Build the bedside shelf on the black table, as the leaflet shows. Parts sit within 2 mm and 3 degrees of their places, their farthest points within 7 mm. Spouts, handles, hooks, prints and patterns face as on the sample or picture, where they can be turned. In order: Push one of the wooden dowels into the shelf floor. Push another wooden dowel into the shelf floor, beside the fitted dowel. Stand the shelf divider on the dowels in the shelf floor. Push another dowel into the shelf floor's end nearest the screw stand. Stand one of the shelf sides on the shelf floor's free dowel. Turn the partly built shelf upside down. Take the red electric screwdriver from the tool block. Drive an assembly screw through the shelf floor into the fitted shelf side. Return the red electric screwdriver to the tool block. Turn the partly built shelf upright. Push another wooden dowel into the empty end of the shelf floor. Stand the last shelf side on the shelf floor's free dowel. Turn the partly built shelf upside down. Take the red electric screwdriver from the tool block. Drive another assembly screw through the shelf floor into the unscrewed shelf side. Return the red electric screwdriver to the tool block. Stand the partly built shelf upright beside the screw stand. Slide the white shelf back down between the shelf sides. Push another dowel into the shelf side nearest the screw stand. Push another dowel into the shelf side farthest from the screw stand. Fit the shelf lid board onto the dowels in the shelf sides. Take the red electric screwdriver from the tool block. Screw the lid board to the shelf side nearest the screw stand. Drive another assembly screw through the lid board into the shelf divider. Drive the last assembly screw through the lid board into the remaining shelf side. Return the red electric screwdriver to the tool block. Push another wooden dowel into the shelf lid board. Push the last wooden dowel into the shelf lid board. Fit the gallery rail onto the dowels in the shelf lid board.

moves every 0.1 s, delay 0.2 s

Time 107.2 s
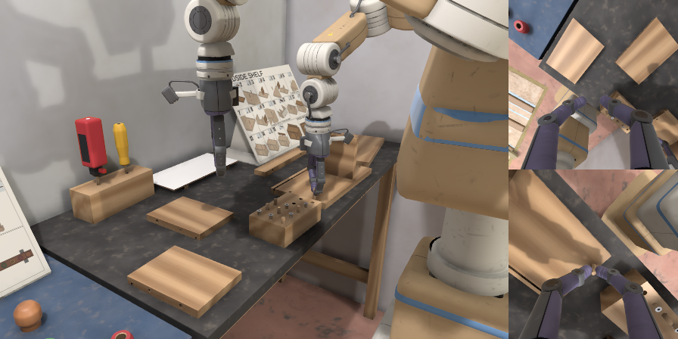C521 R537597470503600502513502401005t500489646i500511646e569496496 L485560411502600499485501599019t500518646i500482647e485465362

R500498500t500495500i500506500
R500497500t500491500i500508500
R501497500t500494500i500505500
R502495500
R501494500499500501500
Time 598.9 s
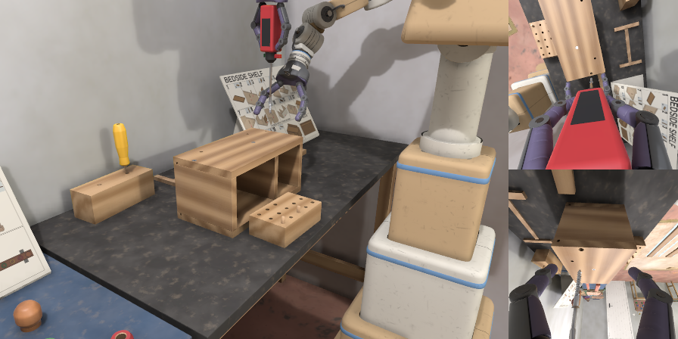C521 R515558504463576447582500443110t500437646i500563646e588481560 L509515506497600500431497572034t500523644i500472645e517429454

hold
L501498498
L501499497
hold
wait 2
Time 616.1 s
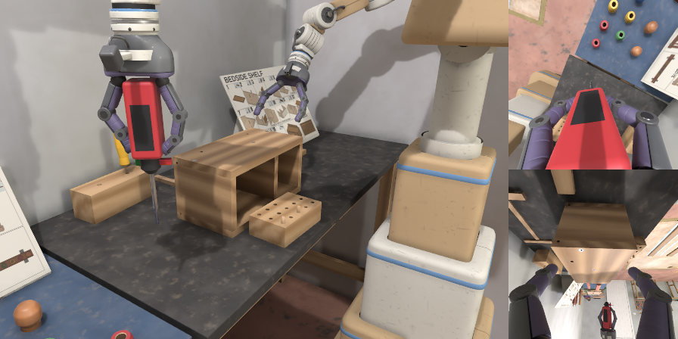C521 R515559504463576446582500443109t500437646i500563647e589481561 L460543379499600499400499507034t500523644i500472645e509452366

L498498494
hold
hold
hold
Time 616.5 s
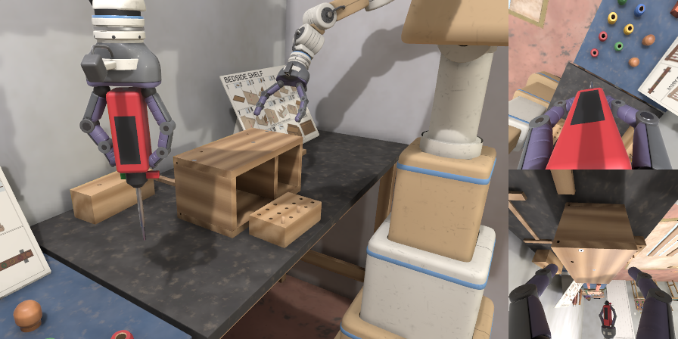C521 R515559504463576446582500443109t500437646i500563647e589481561 L458544374498600499400498505034t500523644i500472645e509452366

L502497501500499501500
hold
L503497500500500500500 B499503494
B497508484
L502497500 B495513472
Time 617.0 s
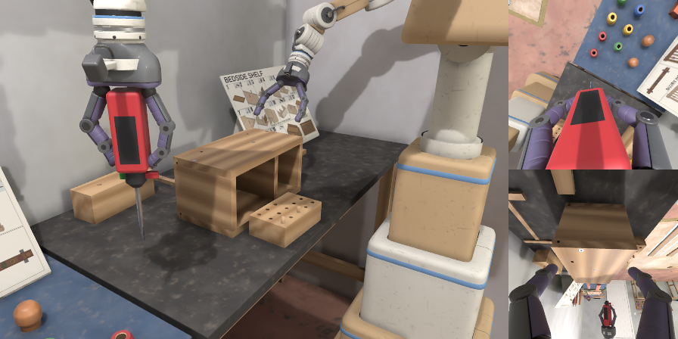C521 R515559504463576446582500443109t500437646i500563647e589481561 L458544375497600498400497504034t500523644i500472645e508452366

B493519460
B491524450
B489529440
B489531434
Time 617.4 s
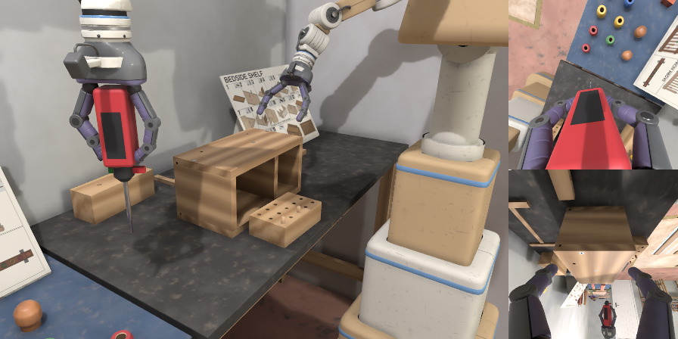C521 R517559507458576450576500435109t500437646i500563647e598481555 L449544383498600499401498514034t500523644i500472645e496452370

B488535427
B487538422
B487538421
B487538419
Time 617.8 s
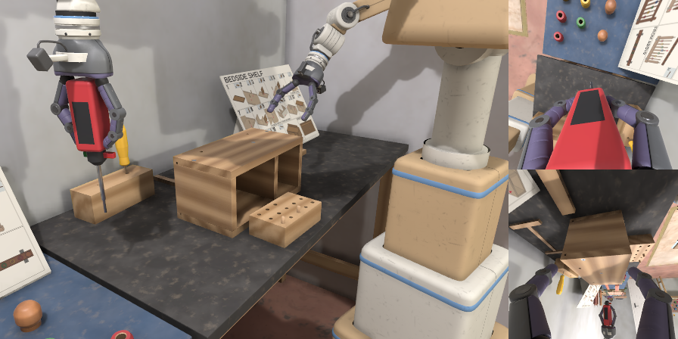C521 R524559511449576460562500421109t500437646i500563647e613481541 L431544403497600499406498534034t500523644i500472645e475452382

B487539419
B487537425
B488534429
B489531433
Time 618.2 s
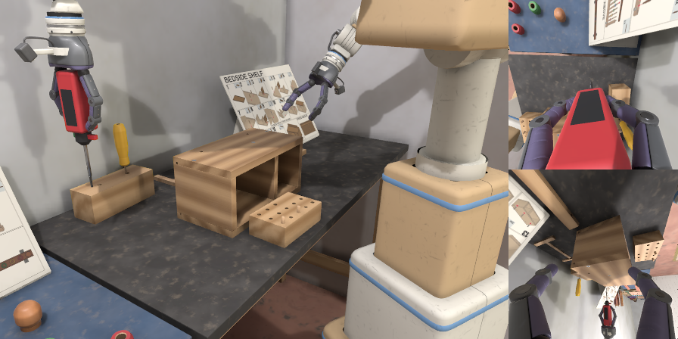C521 R532559513441576473542500409109t500437646i500563647e626481523 L417544430497600500416498554034t500523644i500472645e455452399

B490528442
B491524452
B494517464
B496512475
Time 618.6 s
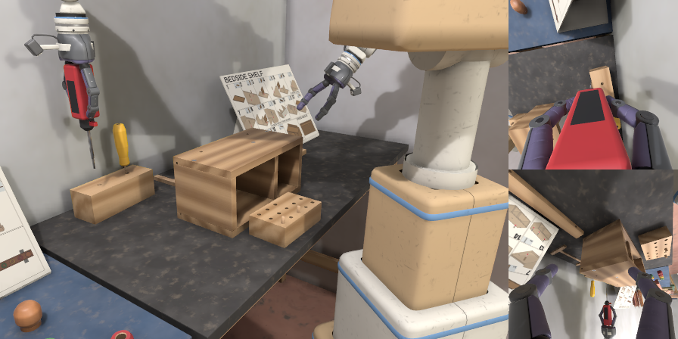C521 R539559514437576484524500403109t500437646i500563647e632481507 L410544454497600500428498569034t500523644i500472645e442452415

R503498500500500501500 B498506487
R502498499
hold
hold
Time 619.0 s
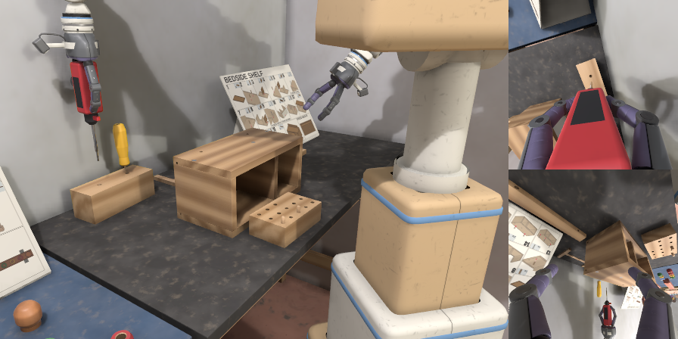C521 R541558515435575488518500402109t500437646i500563647e634481503 L409544462497600500432498573034t500523644i500472645e439452420

hold
hold
hold
hold
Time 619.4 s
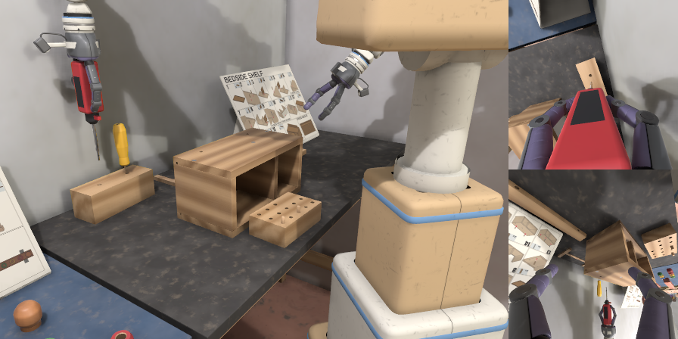C521 R541558515435575488518500402109t500437646i500563647e634481503 L409544462497600501432498573034t500523644i500472645e439452420

L503502498
L503507497
L503512497
L503514498
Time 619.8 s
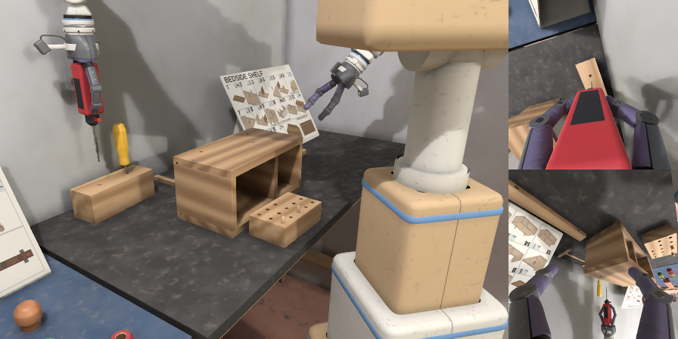C521 R541558515435575488518500402109t500437646i500563647e634481503 L409546462497600500432498573034t500523644i500472645e439453420

L503513497
L502509498
L502504498
hold
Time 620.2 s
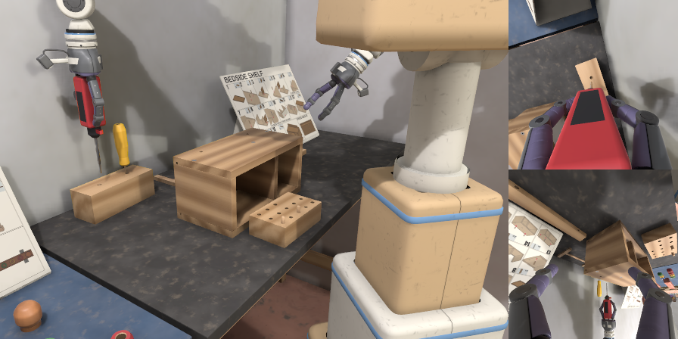C521 R541558515435575488518500402109t500437646i500563647e634481503 L410552461497600500432498573034t500523644i500472645e440455421

hold
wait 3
L503495500
hold
hold
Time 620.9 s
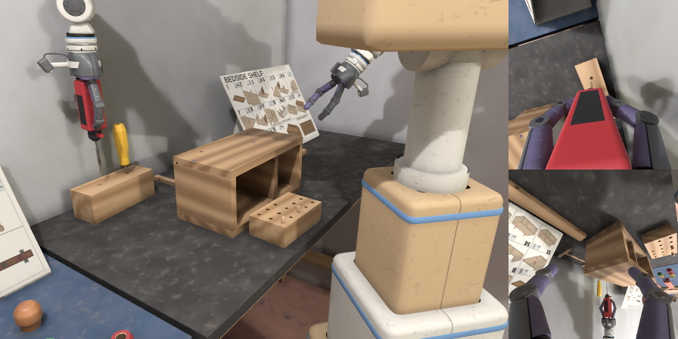C521 R541558515435575488518500402109t500437646i500563647e634481503 L410553461497600501432498573034t500523644i500472645e440456421

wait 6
L501498498
L501500497
L500503496
L499504496
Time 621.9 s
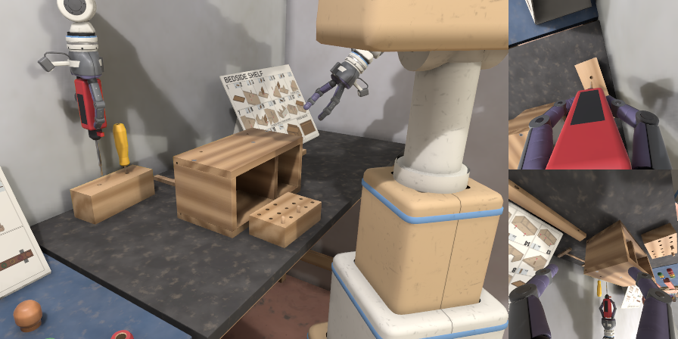C521 R541558515435575488518500402109t500437646i500563647e634481503 L410553461497600501432498573034t500523644i500472645e440456421

L499505496
L500506497500499501500
L501505497
L501503498500500500500
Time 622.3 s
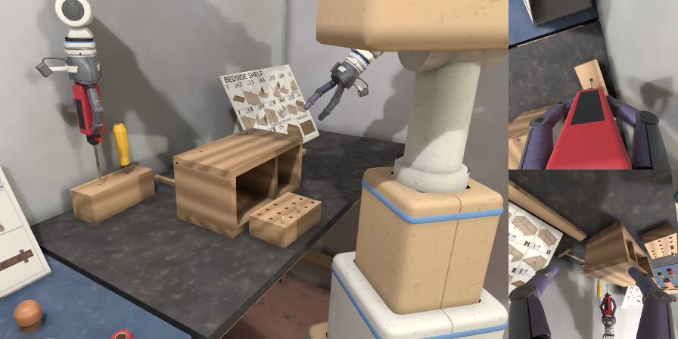C521 R541558515435575488518500402109t500437646i500563647e634481503 L409556460497600500432498573034t500523644i500472645e440457422

L502501499
L502500499
hold
hold
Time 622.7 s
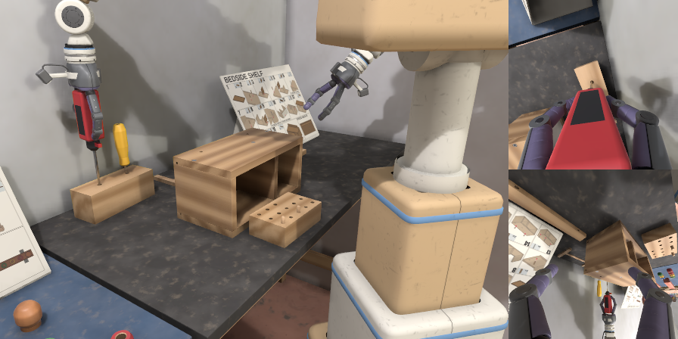C521 R541558515435575488518500402109t500437646i500563647e634481503 L409559460497600500432498573034t500523644i500472645e440458423

L502497499
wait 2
L501498499
L501499499
L502501498
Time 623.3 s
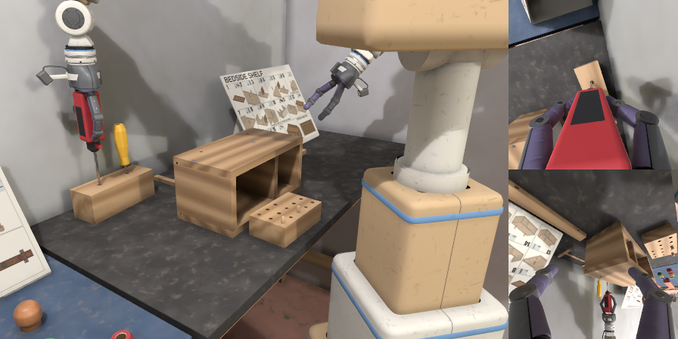C521 R541558515435575488518500402109t500437646i500563647e634481503 L409559460497600500432498573034t500523644i500472645e440458423

L502503498
L502506499
L502508499
L502511499
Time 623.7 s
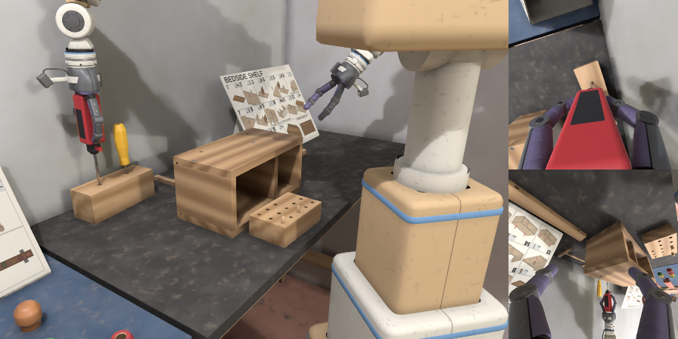C521 R541558515435575488518500402109t500437646i500563647e634481503 L409561460497600500432498573034t500523644i500472645e440460424

L502513499
L502515499
L502516498
L502513498
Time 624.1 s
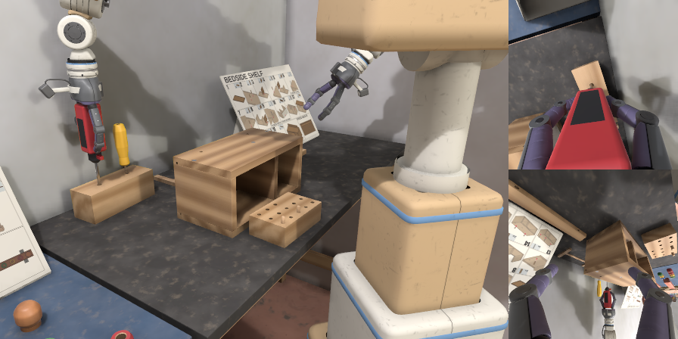C521 R541558515435575488518500402109t500437646i500563647e634481503 L409567460497600500432498573034t500523644i500472645e441463427

L502509498
L502503499
L502500499
hold
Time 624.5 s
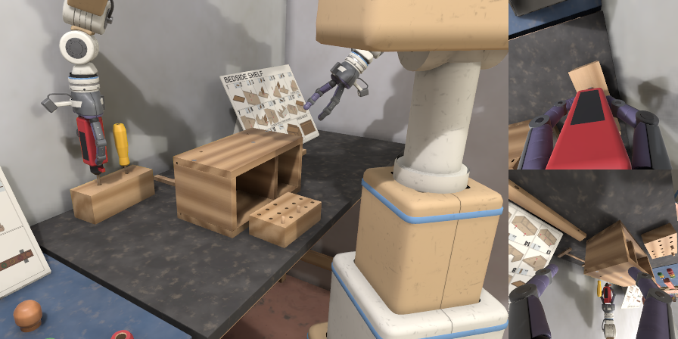C521 R541558515435575488518500402109t500437646i500563647e634481503 L409574460497600500432498573034t500523644i500472645e442467429

hold
L501492498t500465482i500552470
L502486498t500487496i500521494
L502475498t500501500i500499500
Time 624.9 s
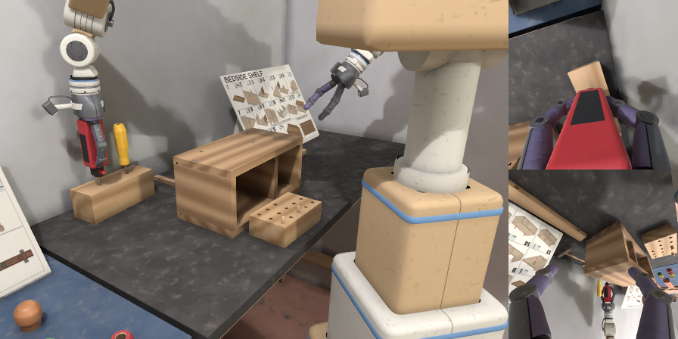C521 R541559515435575488518500402109t500437646i500563647e634481503 L409573460497600500432498573034t500523644i500472645e442467429

L502466498t500503500i500497500e496487489
L502458499t500504500i500495500
L502453499t500514500i500489500
L502455499
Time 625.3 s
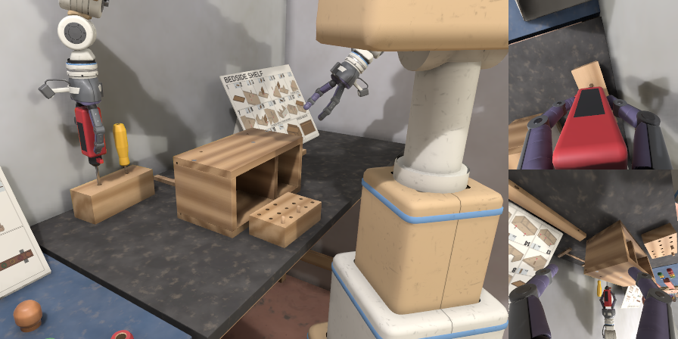C521 R541558515435575488518500402109t500437646i500563647e634481503 L409559460497600501432497573043t500528645i500468646e440461423

L502462499t500510501i500495501
L502470499t500503501
L502479499i500501500
L502489499
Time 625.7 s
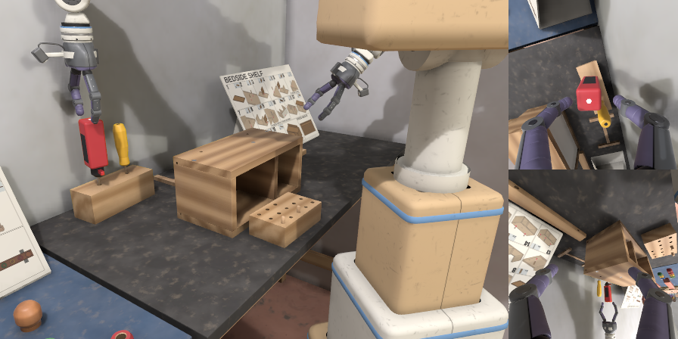C521 R541558515435575488518500402109t500437646i500563647e634481503 L409545460497600501432497573063t500540646i500460647e439455418

L502495499
hold
hold
R507498494501499498500t500508500i500495500 L508495499
R513497488502498494500t500514500i500489500 L515492500
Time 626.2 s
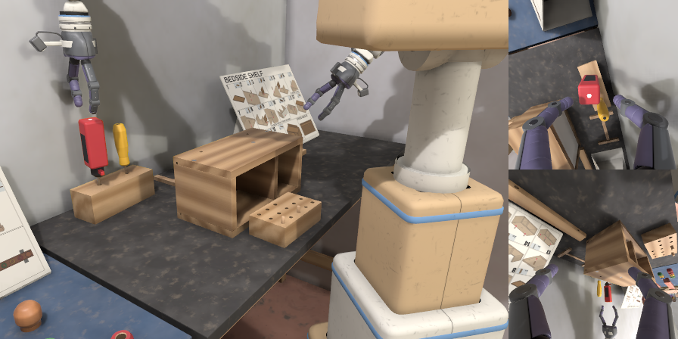C521 R541558515435575488518500402109t500437646i500563647e634481503 L409543460497600500432498573061t500539646i500461646e439454418

R522496480504497490500i500489500 L527490502
R530495473505496485500i500489500 L538490504
R538494466506495481500t500503500i500489500 L549493505
R544494460506494478500t500502500i500489500 L558496506500500499500
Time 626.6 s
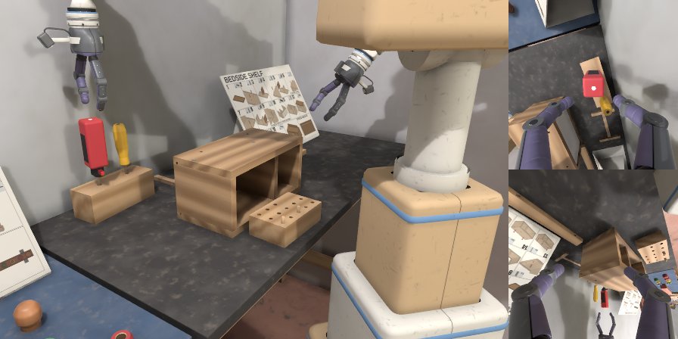C521 R547558509444582489521502402087t500450646i500553647e637477505 L416540461497600500432497573061t500539646i500461646e439454413

R546494459506494477500t500505500i500488500 L561500506499500498500e501497508
R546494459506493476500t500507500i500488500 L563502506e502496515
R541495463505493478500t500509500i500488500 L562503507e502497522
R536497468505494480500t500508500i500488500e468482495 L562504507500500498500e504498528
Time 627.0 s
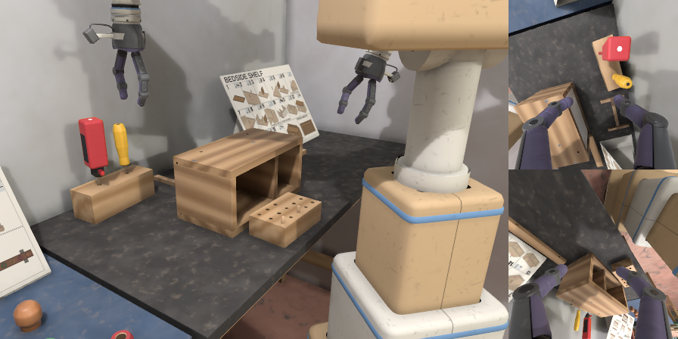C521 R566556493472596494530503405070t500454646i500540647e634469507 L440540464497600500432498573061t500539646i500461646e439453415

R528496475504495484500t500511500i500488500e470479494 L562504507e507496534
R522497482502497488500t500512500i500487500e476485494 L561503507
R512498491t500512500i500489500 L551502505499500498500
R505499496t500512500i500494500 L542502504
